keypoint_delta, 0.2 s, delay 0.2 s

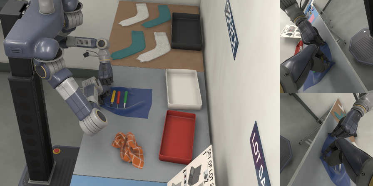R -146 1358 1583, 21 98 0, 14 -3 99, 0, tips 14 39 122, 17 53 124, 6 45 63, -10 43 56, -22 42 51. L -136 1346 1699, 19 98 -2, 5 2 100, 0, tips 14 -38 124, 17 -53 125, 7 -45 66, -10 -42 58, -22 -41 53. Base. Camera 2175, 2 63 78, 100 -4 0

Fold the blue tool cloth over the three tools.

R508478501494500499495500499t501502500i499500500m500500502r500500502l501500501 L505489497499501506499501497t501496499i500503499m500500500r500500500l500500500 B500500500
